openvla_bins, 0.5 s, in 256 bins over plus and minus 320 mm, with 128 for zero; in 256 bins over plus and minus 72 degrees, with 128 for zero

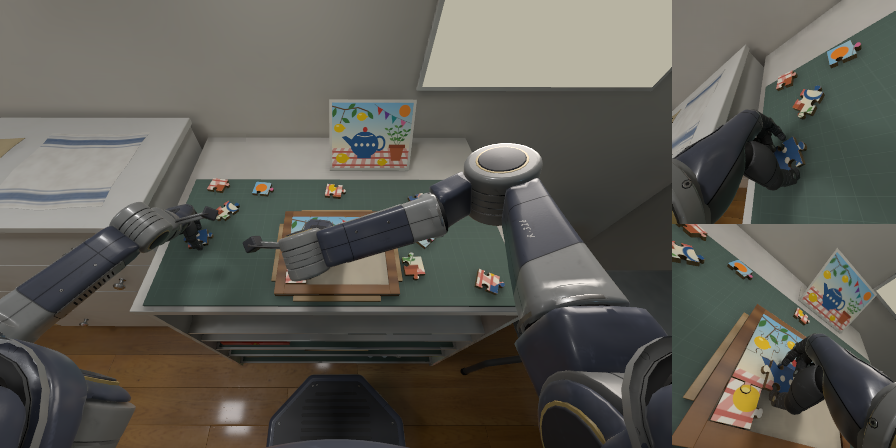R -48 67 645, 1 56 83, 12 -82 56, 27, tips 15 18 124, 15 75 125, 6 43 69, -10 41 61, -21 40 56. L -357 30 696, -1 57 82, 32 78 -53, 32, tips 15 -14 125, 15 -79 126, 6 -44 74, -10 -40 66, -21 -39 60. Base. Head 0 54. Camera 607, 0 -59 -81

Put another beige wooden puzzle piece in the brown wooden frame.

128 128 128 128 128 128 73 128 126 128 128 130 128 128 128 128 128 128 128 128 128 128 128 128 128 128 128 128 64 128 126 128 128 130 128 128 128 128 128 128 128 128 128 128 128 128 128 128 128
